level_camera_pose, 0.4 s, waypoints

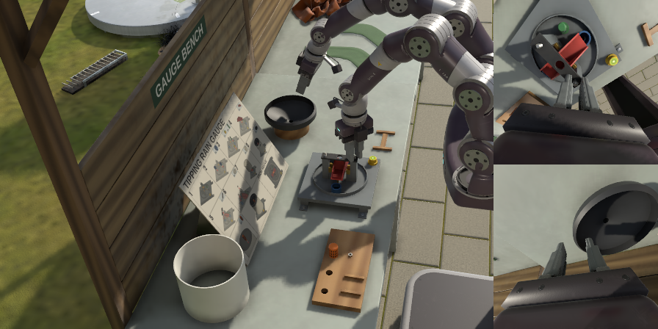R 66 1150 1761, -30 94 14, -43 0 -90, 39. L 184 1150 1384, 0 100 0, 92 0 39, 17. Base. Camera 1274, -7 64 77, 99 11 0
R516787690470594514457500410039 L546788596500600500592500539017 B500500500

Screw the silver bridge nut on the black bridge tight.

L546788596500600499588500453000
